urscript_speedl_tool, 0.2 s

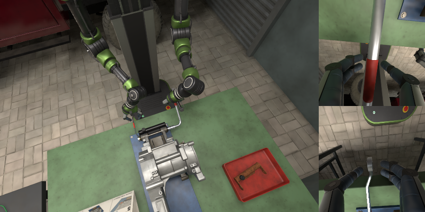R -207 921 367, 5 99 -13, 95 0 33, 39, tips 0 -28 145, 12 27 146, -12 27 147. L 36 798 420, -9 96 27, -95 0 -33, 40, tips 0 29 146, 12 -28 147, -12 -28 147. Base. Camera 1682, -4 90 44, 100 5 0

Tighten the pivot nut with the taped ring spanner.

speedl(in_tool([0.000, 0.002, 0.004, 0.00, 0.00, 0.00]), a=5) # right
rq_move(204) # right
set_thumb([0.000, 0.027, 0.000]) # right
set_index([0.000, -0.023, 0.000]) # right
set_middle([0.000, -0.028, 0.000]) # right
speedl(in_tool([0.002, 0.000, 0.075, 0.01, 0.20, 0.00]), a=5) # left
rq_move(174) # left
set_thumb([0.000, 0.000, 0.000]) # left
set_index([0.000, 0.000, 0.000]) # left
set_middle([0.000, 0.000, 0.000]) # left
set_base([0.000, 0.000, 0.00])
